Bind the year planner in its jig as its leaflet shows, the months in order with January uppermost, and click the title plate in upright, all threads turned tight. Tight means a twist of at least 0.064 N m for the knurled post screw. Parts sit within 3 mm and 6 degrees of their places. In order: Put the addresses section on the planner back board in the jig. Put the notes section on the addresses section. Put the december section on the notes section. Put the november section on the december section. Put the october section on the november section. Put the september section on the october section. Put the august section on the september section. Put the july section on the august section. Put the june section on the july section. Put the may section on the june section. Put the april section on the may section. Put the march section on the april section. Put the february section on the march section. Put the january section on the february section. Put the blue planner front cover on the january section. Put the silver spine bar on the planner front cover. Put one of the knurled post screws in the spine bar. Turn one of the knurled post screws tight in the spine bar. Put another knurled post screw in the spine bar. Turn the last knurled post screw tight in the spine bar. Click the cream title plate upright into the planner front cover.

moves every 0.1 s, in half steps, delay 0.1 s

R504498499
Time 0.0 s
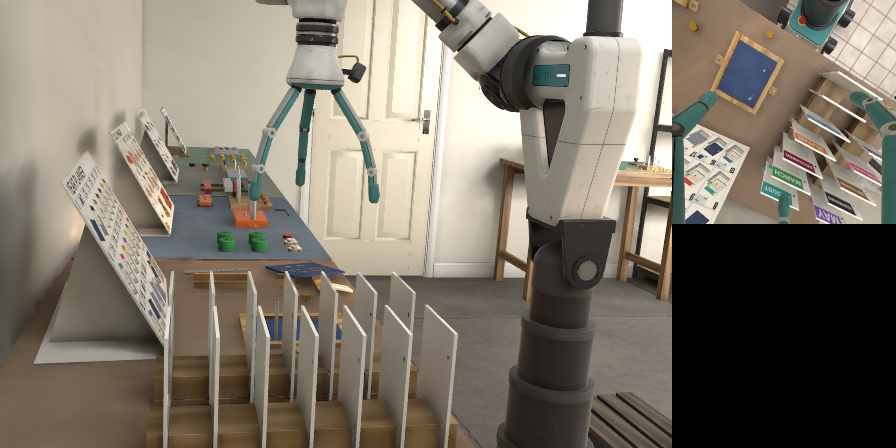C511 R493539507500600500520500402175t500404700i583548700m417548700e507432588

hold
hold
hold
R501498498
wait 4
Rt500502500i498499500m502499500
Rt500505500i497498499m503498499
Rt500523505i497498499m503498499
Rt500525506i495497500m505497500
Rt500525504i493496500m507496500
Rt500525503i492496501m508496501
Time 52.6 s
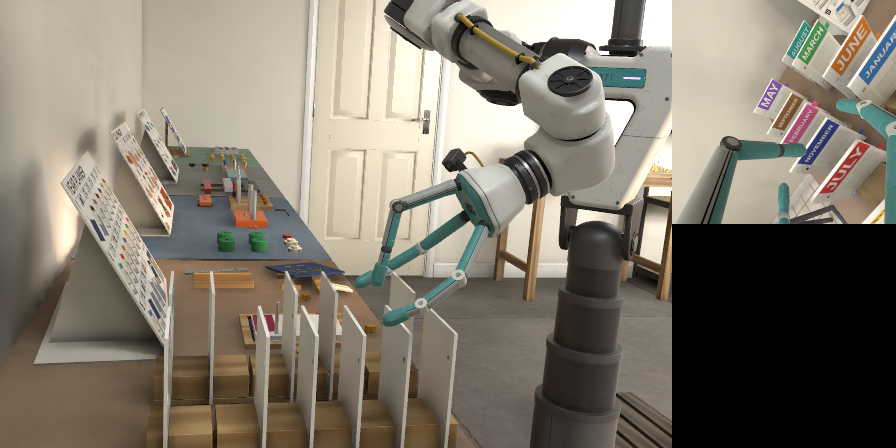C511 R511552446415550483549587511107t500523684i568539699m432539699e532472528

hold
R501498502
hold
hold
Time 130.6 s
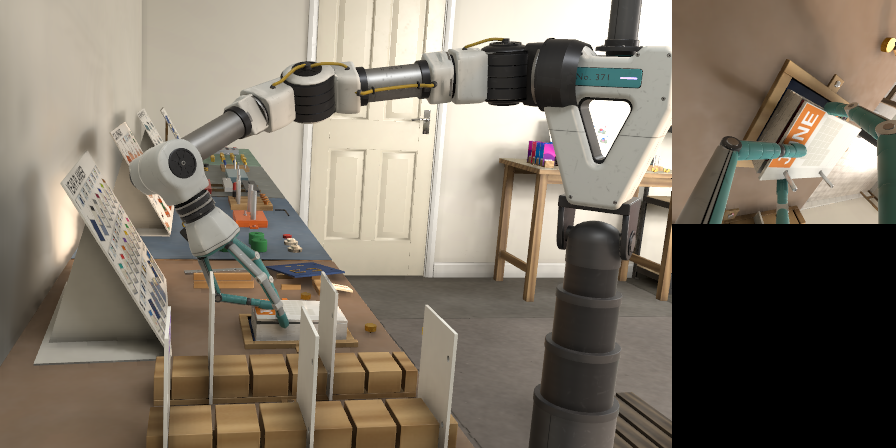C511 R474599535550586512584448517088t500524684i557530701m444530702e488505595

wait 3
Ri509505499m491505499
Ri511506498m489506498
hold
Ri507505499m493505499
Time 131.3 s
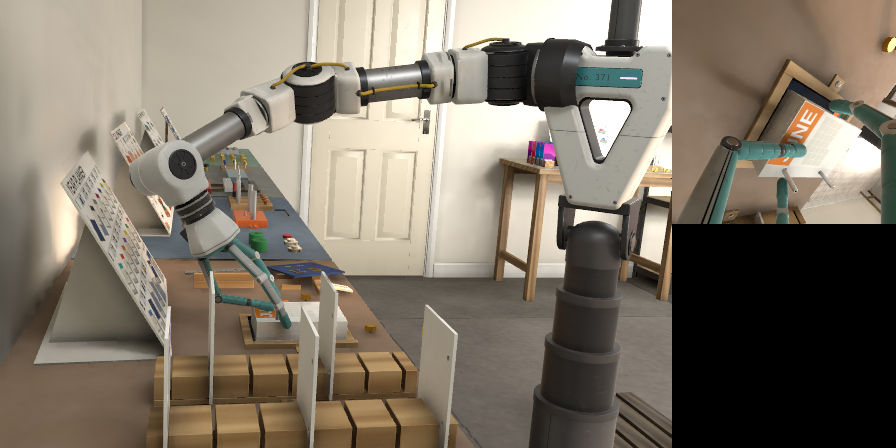C511 R474599535550586512584448517101t500523684i565534700m436534700e488506595

R502496501i503504500m496504500
Ri501503500m499503500
Ri499501500
hold
Ri499500500
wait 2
R502456499501500502500
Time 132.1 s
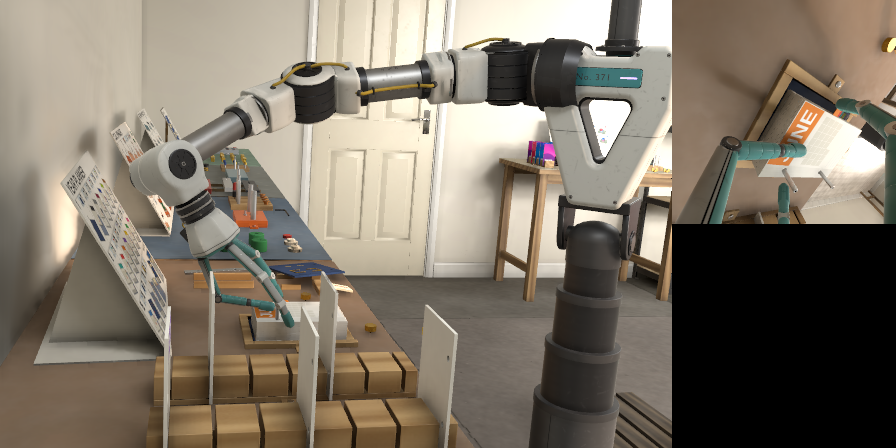C511 R474599535550586512584448517107t500523684i568539700m432539700e488505595

R501416496500500506500
R495386483497500518500
R491382471494500529500
R485394459491500538500
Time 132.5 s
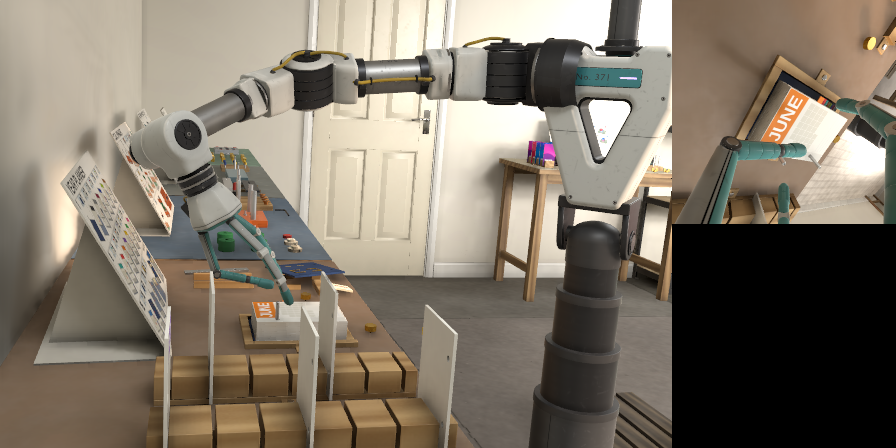C511 R473586533545588511587453518107t500523684i568539700m432539700e487500598

R483406453490500543500
R483416453491500545500
R485420452491500547500
R485424450491500547500
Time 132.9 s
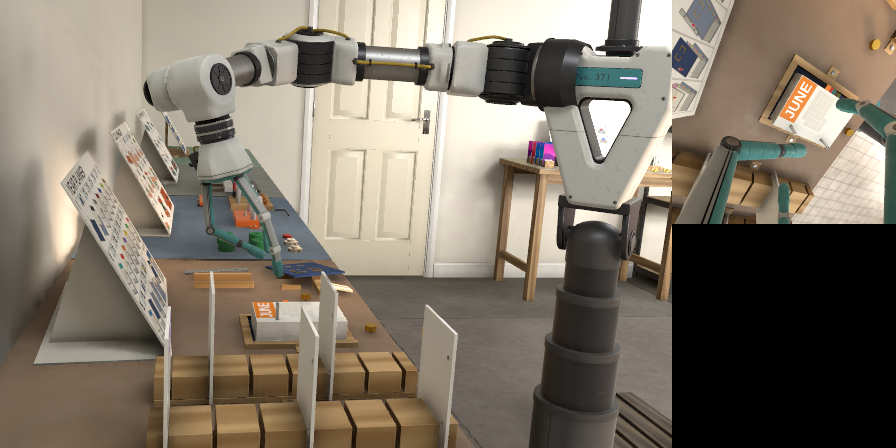C511 R468572525523597506595477519107t500523684i568539700m432539700e486489603

R486426448489500547500
R489432443489500545500e506450492
R491436438489500545500e507452481
R494444426489500547500e508460464
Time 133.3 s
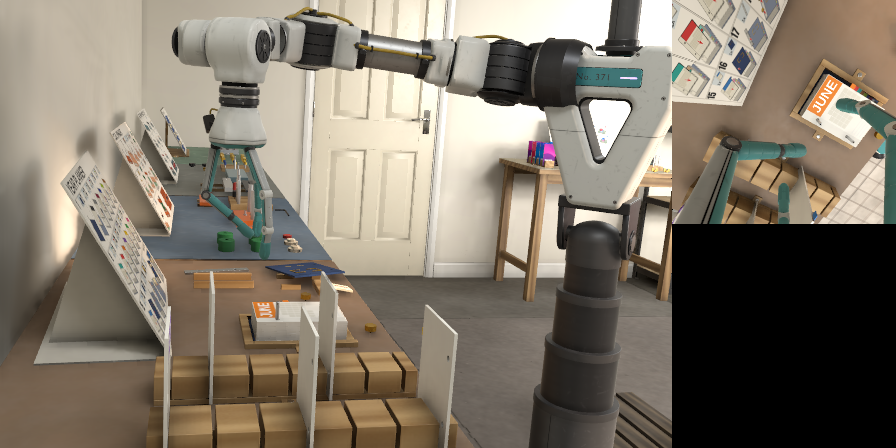C511 R464561516496600500598504520107t500523684i568539700m432539700e487481603

R498454417491500547500e510468451
R501468401491498547500e514470431
R505478388491498547500
R507486374489498547500
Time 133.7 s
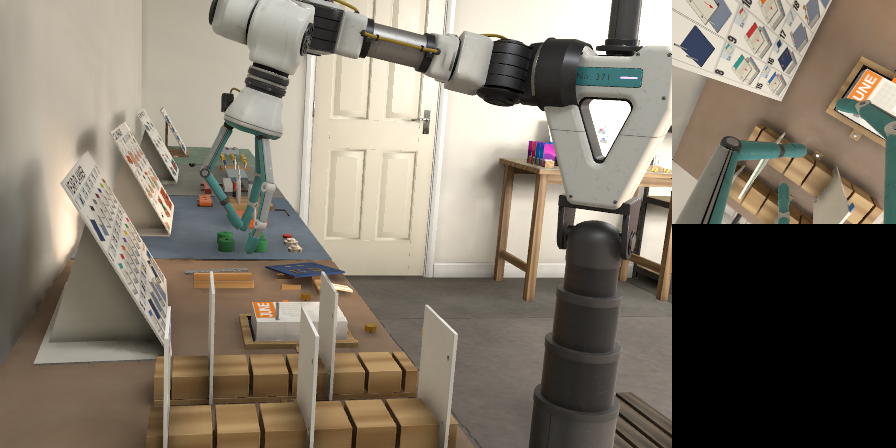C511 R461554501470595495593530519107t500523684i568539700m432539700e489474595

R509492367489500547500
R511498365489500547500
R513500364489500547500
R514502362487498548500
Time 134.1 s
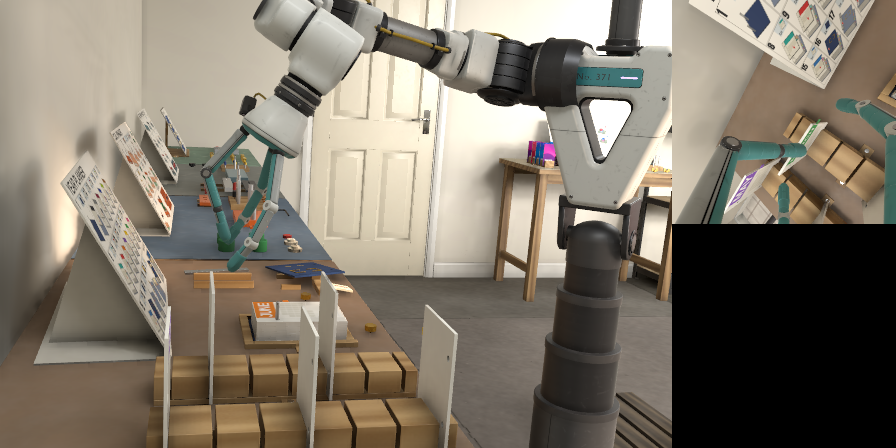C511 R460552479446584491582555517107t500523684i568539700m432539700e494471575

R515502364487498548500
R513504364489498547500
R513506364489500547500
R512508362489500547500
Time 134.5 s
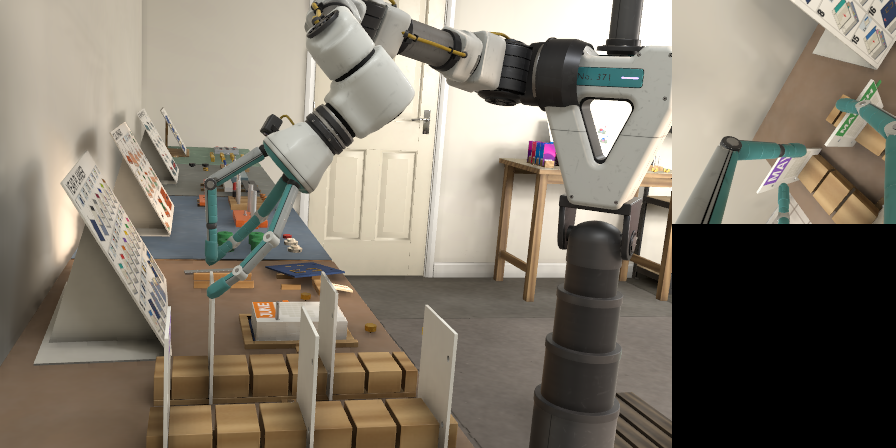C511 R460552456426566486565575514107t500523684i568539700m432539700e505474553

R513508371489498545500
R510504409492498534500
hold
hold
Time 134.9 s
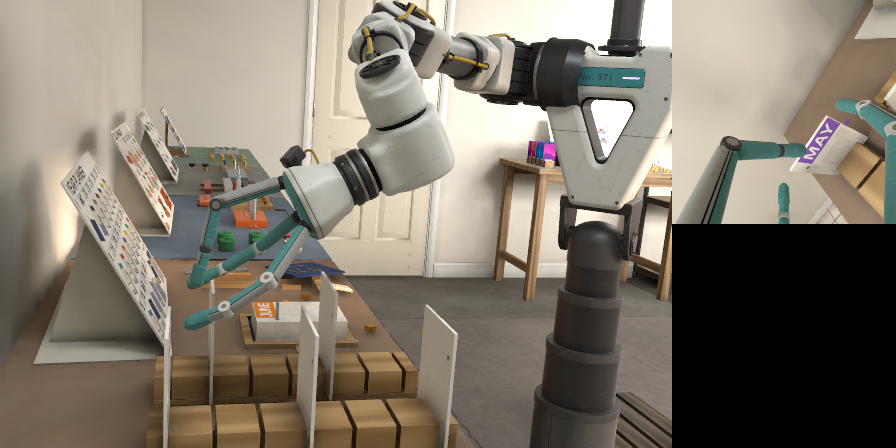C511 R461552436413547483546588510107t500523684i568539700m432539700e522483533

R500496500
hold
hold
hold
R501524502
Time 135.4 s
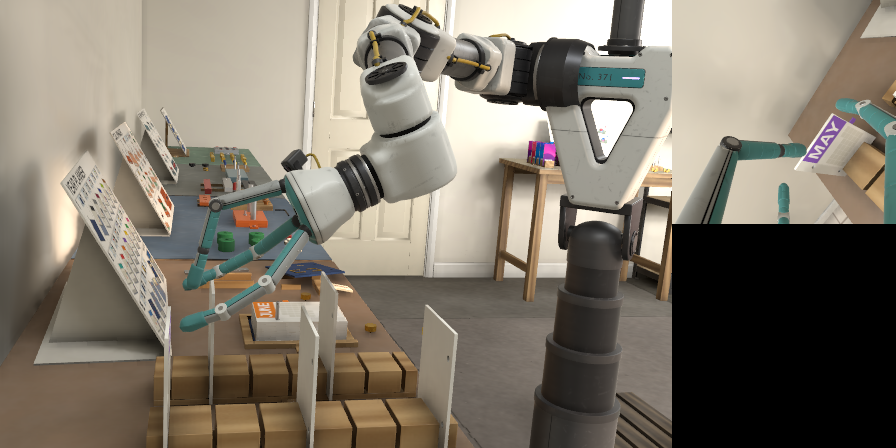C511 R460552435413545482544589509107t500523684i568539700m432539700e524484531

R496550501
R492570502
R490572501
R485558498
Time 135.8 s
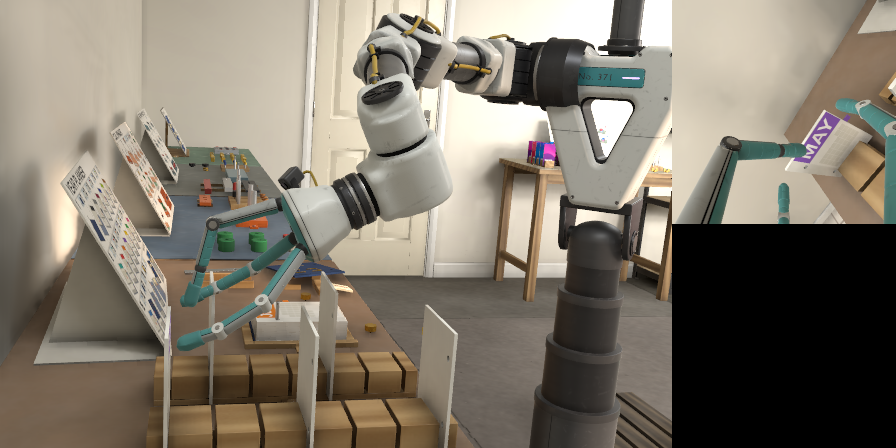C511 R459559435413545483544589509107t500523684i568539700m432539700e525489530

R478540496
R482520497
R492508500
hold
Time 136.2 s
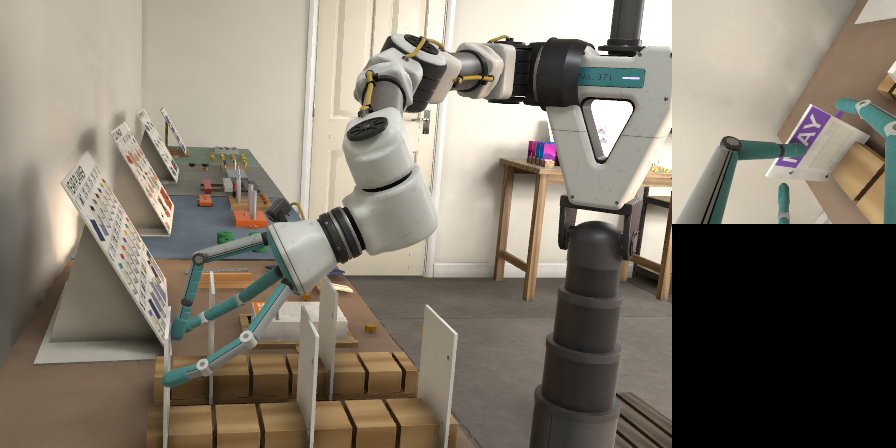C511 R456567434412545483544589509107t500523684i568539700m432539700e528496528

hold
Ri494497500m506497500
Ri489494502m511494502
Ri489494502m511494502
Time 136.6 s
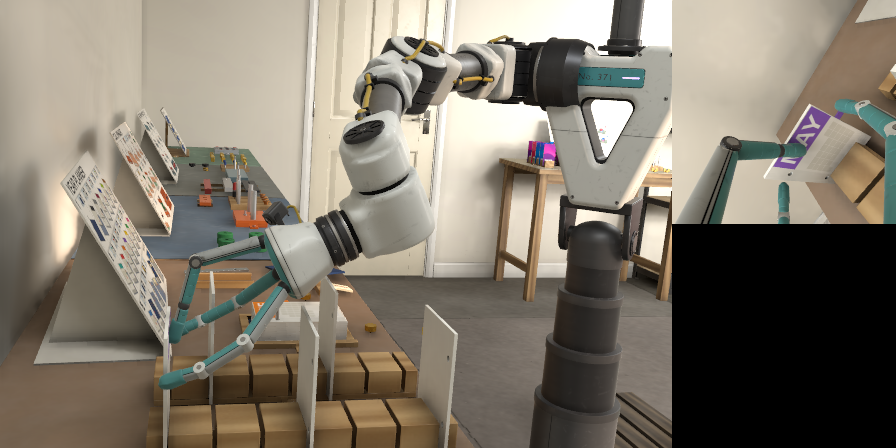C511 R455568434413545482544589509103t500523684i565537700m435537700e528496528

Ri489494501m511494501
Ri489494501m511494501
Ri489495501m511494501
Ri489496501m512496501
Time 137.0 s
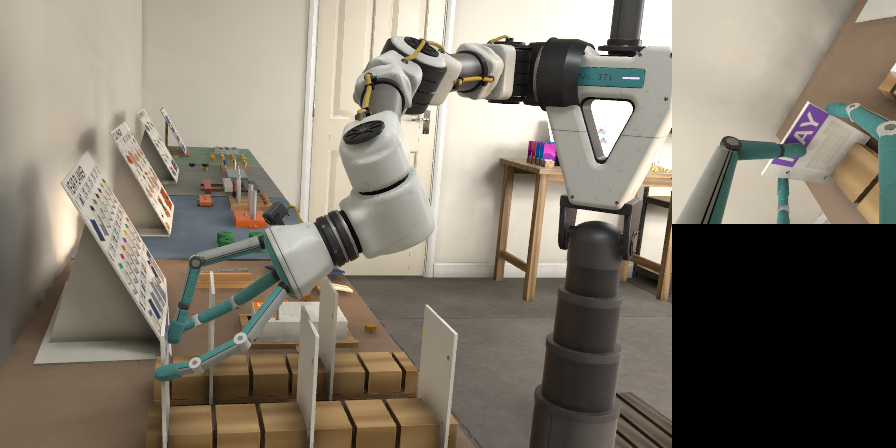C511 R455568434413545482544589509089t500523684i557531702m443531702e528496528

hold
Rm511498500
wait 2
R502466501
R502434501
R502392501
R505368503e484420515
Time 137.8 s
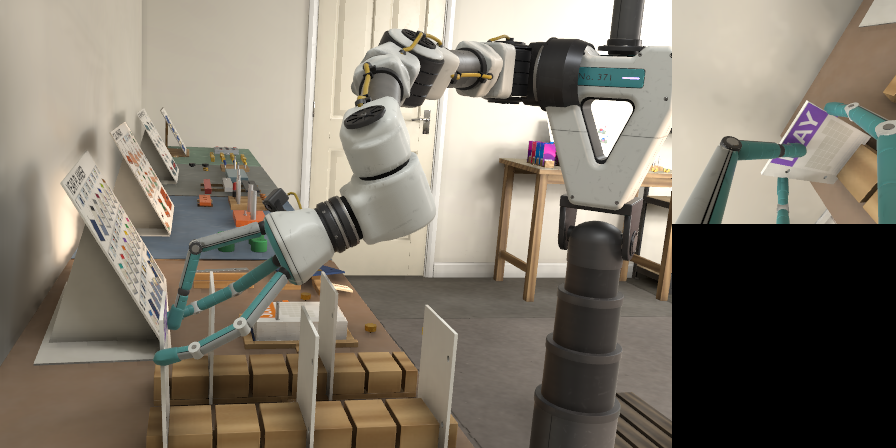C511 R455562434413545482544589509089t500523684i557530702m444531701e527493529

R502348501
R505342503499500498500
R503346516500500494500
R502360535502500487500
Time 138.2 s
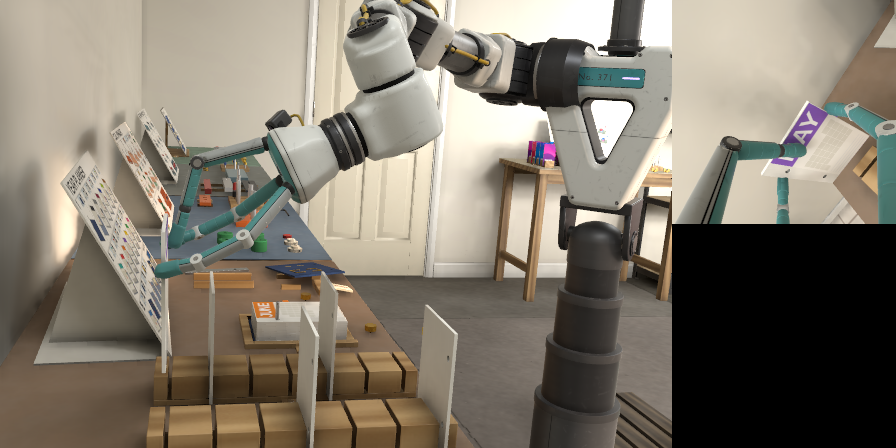C511 R455538434413546482545589509089t500523684i557530702m444531701e523479532

R500404569505500475500
R501452598508500464500
R499490620509500455500
R500508628511500453500
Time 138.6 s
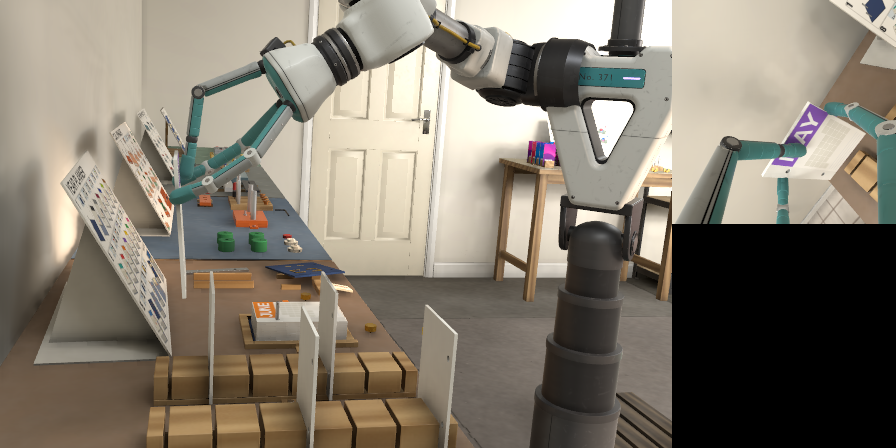C511 R456524446420558483557581512089t500523684i557530702m444531701e515466544

R501516632510500451500
R503518631512500450500
R503522631512500450500
R503522631512500450500
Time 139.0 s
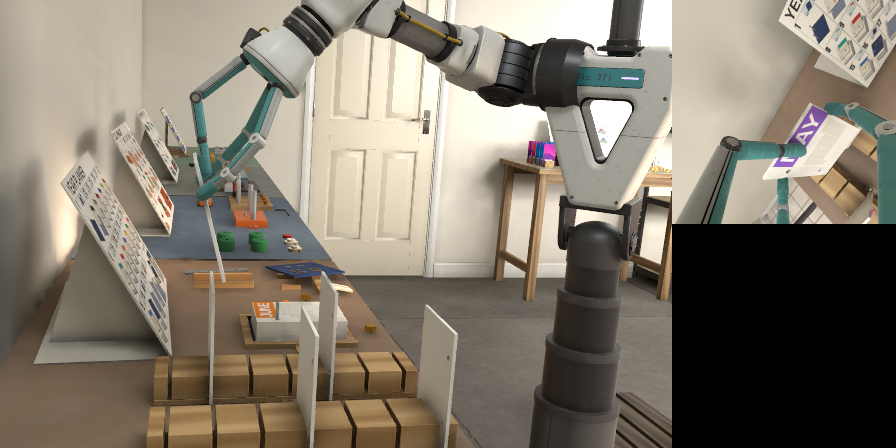C511 R456528468439578487577562516089t500523684i557530702m444531701e501464564

R503524631512500450500e454522602
R503526631510500451500
R504528629510502451500
R505532626511502448500
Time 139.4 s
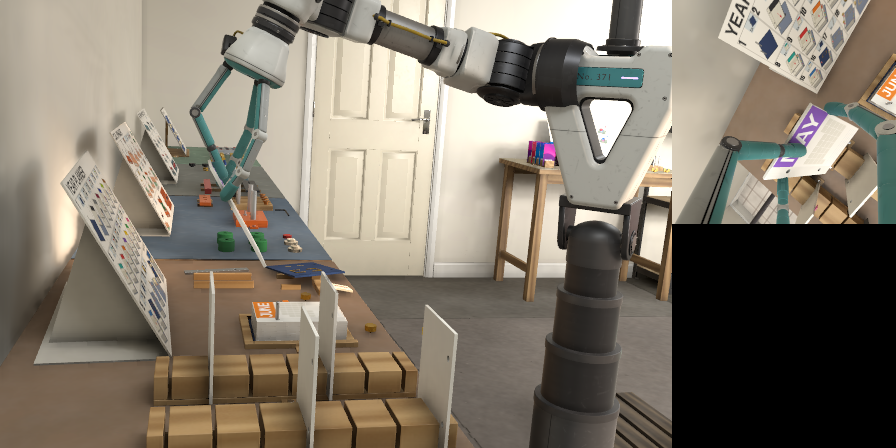C511 R458534490463593492591538519089t500523684i557530702m444531701e493467582

R507544617511500448500
R508556608512500450500
R512572595510500451500
R516584585510500451500
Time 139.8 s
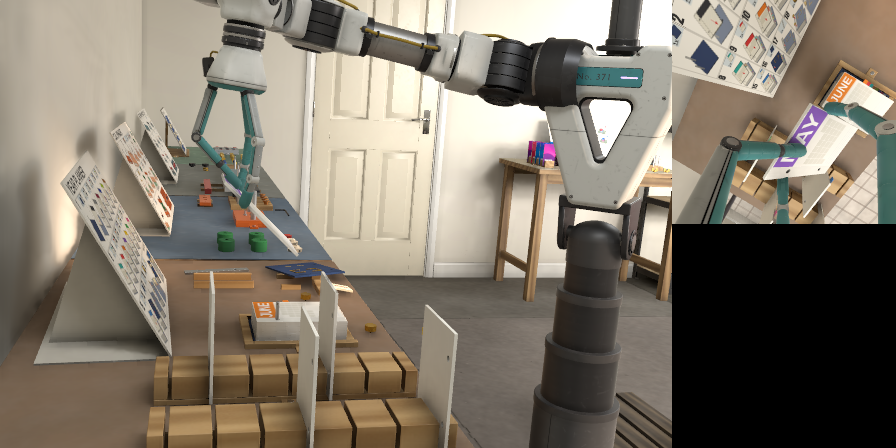C511 R461542509491600498597509520089t500523684i557530702m444531701e489473596

R519598574510500451500
R521608569510500451500
R524614564510500451500
R525618561511500453500
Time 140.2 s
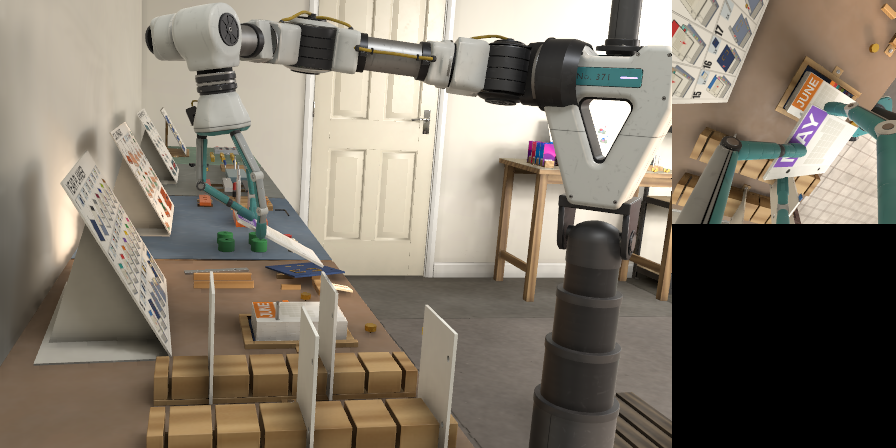C511 R465559522520598504596480520088t500523684i557530702m444531701e487483602

R527618561511500453500e499572477
R528616556509500455500e504572472
R522602544506500467500
R515582527504500480500
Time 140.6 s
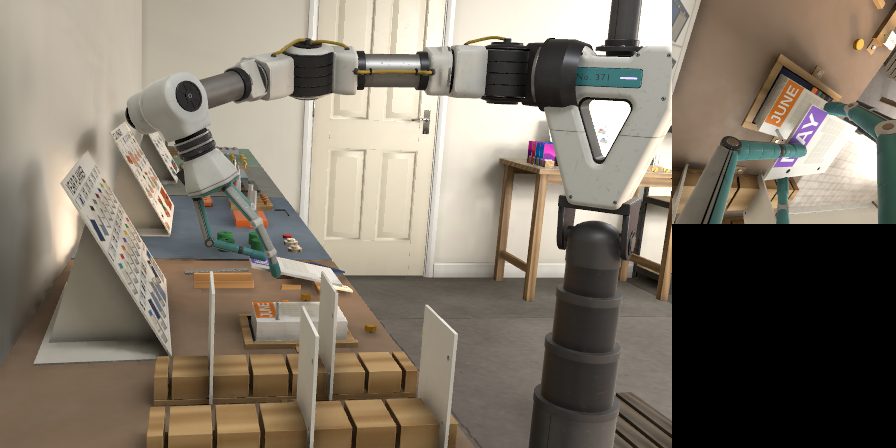C511 R471579532545589509587454518088t500524684i557529702m444530701e487495600

R509550514
R506524506
hold
hold
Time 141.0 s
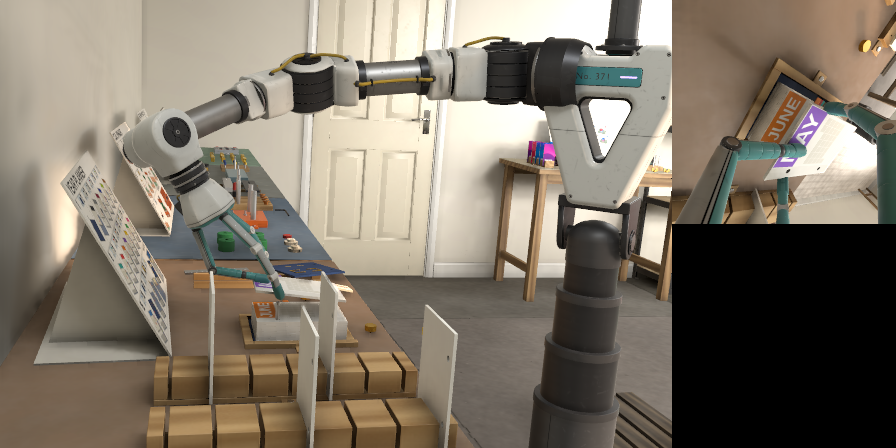C511 R472587535551586511584448518088t500524684i557529702m444530701e487501597

hold
R504508499503500495500
R505516496505498488500
R507520496505498488500
R508516498
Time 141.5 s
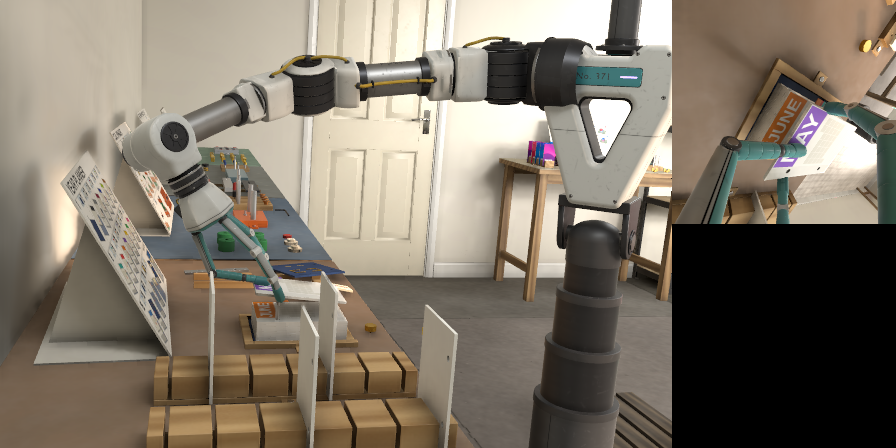C511 R472589535553584512582446518088t500524684i557529702m444530701e488503595

R507508502
R506502505
R503500503
hold
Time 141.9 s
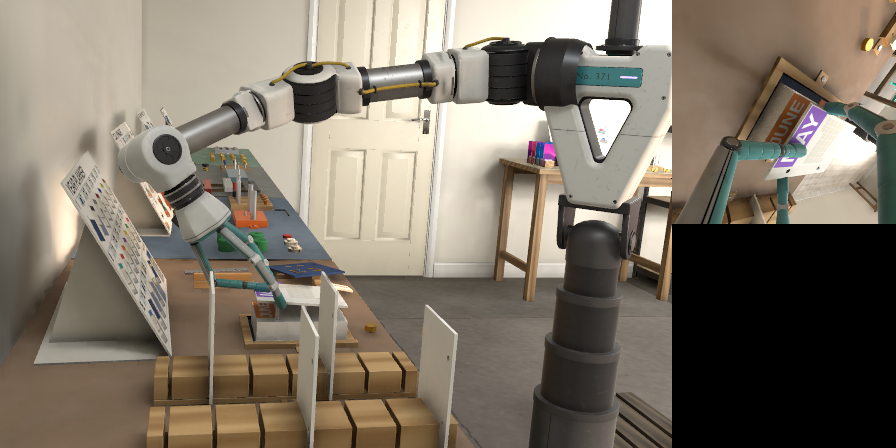C511 R473591534555582513580443517088t500524684i557529702m444530701e489505592

R502498499
hold
hold
R504498499
